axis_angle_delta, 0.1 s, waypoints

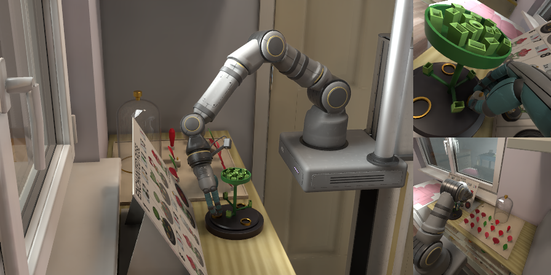R 437 291 51, -31 5 -95, 17 98 -1, 14, tips 14 26 104, 18 52 105, 4 53 105. Base. Camera 626 1455 711, -13 -92 -37, -99 13 1

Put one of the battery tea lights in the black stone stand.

position: 0.1 0.0 -0.5; gripper: 0.0; thumb: 0.1 0.7 -0.2; index: -0.1 -0.5 -0.2; middle: 0.0 -0.4 -0.1
base: 0.1 0.0 -0.1
